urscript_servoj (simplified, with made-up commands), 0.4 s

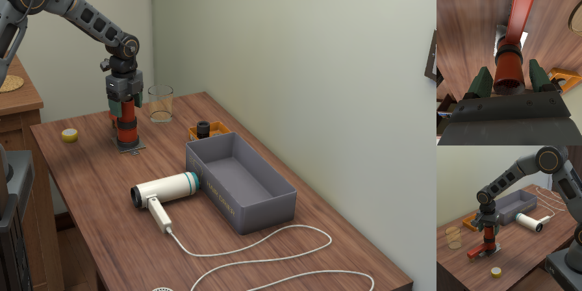R joints 50 29 104 -1 47 -95, 349 -348 125, -1 -1 -100, 71 -70 0, 70. Torso joints 521. Base. Camera -1198 -422 919, 85 -11 -51, -11 -99 3
servoj([0.8724, 0.5023, 1.8204, -0.0182, 0.8210, -1.6510])
rq_move(66)
set_torso([0.521])
set_base([0.000, 0.000, 0.0000])

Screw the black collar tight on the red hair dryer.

servoj([0.7646, 0.4750, 1.9021, -0.3641, 0.7322, -1.5536])
set_base([0.000, 0.000, 0.0001])
